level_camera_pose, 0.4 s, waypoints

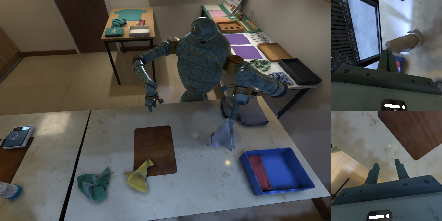R -98 833 670, 0 100 0, -44 0 -90, 44. L 340 619 435, -17 76 -63, 20 65 74, 4. Base. Camera 981, 0 79 61, 100 1 0
R475708417500600500456500410044 L585655359483576437520565574004 B500500500

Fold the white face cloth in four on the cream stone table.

R475708418499600500456499410044 L578655356479576439524565572002 B500483535
